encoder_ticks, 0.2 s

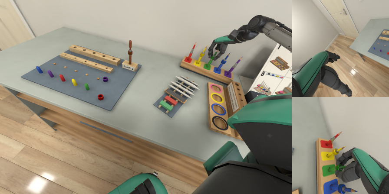R joints 86 98 -72 72 98 -56 -22, 442 -708 915, -3 -13 -99, 99 -14 -1, 15, tips 15 33 124, 24 61 125, 6 64 126, -10 40 64, -21 40 57. L joints 147 48 -79 81 84 -114 45, 484 288 1290, 0 0 -100, -95 -30 0, 96, tips 15 12 123, 21 -106 124, 4 -106 125, -13 -107 122, -28 -104 102. Torso joints 172. Base. Head -32 39. Camera 164 -46 1211, 50 -42 -76, -52 -84 12
3026,3167,1232,2868,3157,1413,1796,15,15,33,124,24,61,125,6,64,126,-10,40,64,-21,40,57,3725,2599,1151,2975,3005,748,2558,96,15,12,123,21,-106,124,4,-106,125,-13,-107,122,-28,-104,102,172,0,0,2048,1679,2493

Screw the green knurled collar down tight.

2982,3173,1268,2959,2911,1391,2229,0,16,44,121,23,55,123,6,56,123,-10,40,61,-21,40,56,3725,2599,1151,2975,3005,748,2558,96,15,12,123,21,-106,124,4,-106,125,-13,-107,122,-28,-104,102,172,0,0,2048,1679,2492
